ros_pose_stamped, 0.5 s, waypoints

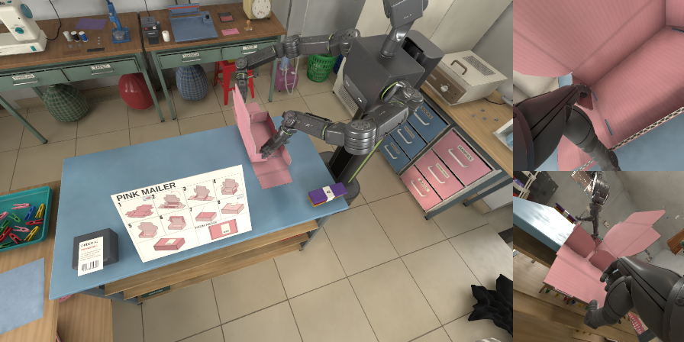R 566 -292 841, 11 43 -90, 23 87 44, 22, tips 13 15 90, 13 63 91, 5 37 62, -9 34 56, -18 33 50. L 524 82 868, -19 -2 -98, -98 -9 19, 81, tips 13 32 89, 17 -110 90, 4 -110 90, -11 -111 88, -26 -105 69. Base. Camera 870 713 1777, -21 -50 -84, -95 30 6
right_pose: {position: {x: 0.5659, y: -0.2918, z: 0.8415}, orientation: {x: 0.126, y: 0.966, z: 0.224, w: 0.028}}
right_gripper: {position: 0.0221}
right_thumb: {thumb_x: 0.0131, thumb_y: 0.0153, thumb_z: 0.0904}
right_index: {index_x: 0.0135, index_y: 0.0633, index_z: 0.0913}
right_middle: {middle_x: 0.0050, middle_y: 0.0368, middle_z: 0.0625}
right_ring: {ring_x: -0.0086, ring_y: 0.0340, ring_z: 0.0556}
right_little: {little_x: -0.0182, little_y: 0.0327, little_z: 0.0498}
left_pose: {position: {x: 0.5242, y: 0.0821, z: 0.8675}, orientation: {x: 0.736, y: -0.669, z: -0.067, w: 0.071}}
left_gripper: {position: 0.0806}
left_thumb: {thumb_x: 0.0126, thumb_y: 0.0317, thumb_z: 0.0890}
left_index: {index_x: 0.0173, index_y: -0.1097, index_z: 0.0899}
left_middle: {middle_x: 0.0041, middle_y: -0.1103, middle_z: 0.0905}
left_ring: {ring_x: -0.0108, ring_y: -0.1110, ring_z: 0.0877}
left_little: {little_x: -0.0259, little_y: -0.1053, little_z: 0.0694}
base: {forward: 0.0000, left: 0.0000, turn_left: 0.000}

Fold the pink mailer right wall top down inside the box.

right_pose: {position: {x: 0.5730, y: -0.2639, z: 0.8198}, orientation: {x: 0.115, y: 0.967, z: 0.228, w: 0.026}}
right_gripper: {position: 0.0257}
right_thumb: {thumb_x: 0.0126, thumb_y: 0.0130, thumb_z: 0.0903}
right_index: {index_x: 0.0130, index_y: 0.0653, index_z: 0.0912}
right_middle: {middle_x: 0.0047, middle_y: 0.0370, middle_z: 0.0622}
right_ring: {ring_x: -0.0086, ring_y: 0.0338, ring_z: 0.0548}
right_little: {little_x: -0.0180, little_y: 0.0327, little_z: 0.0498}
left_pose: {position: {x: 0.5240, y: 0.0822, z: 0.8650}, orientation: {x: 0.739, y: -0.665, z: -0.075, w: 0.084}}
left_thumb: {thumb_x: 0.0106, thumb_y: 0.0317, thumb_z: 0.0889}
left_index: {index_x: 0.0174, index_y: -0.1096, index_z: 0.0897}
left_middle: {middle_x: -0.0019, middle_y: -0.1112, middle_z: 0.0909}
left_ring: {ring_x: -0.0067, ring_y: -0.1091, ring_z: 0.0889}
left_little: {little_x: -0.0260, little_y: -0.1053, little_z: 0.0694}
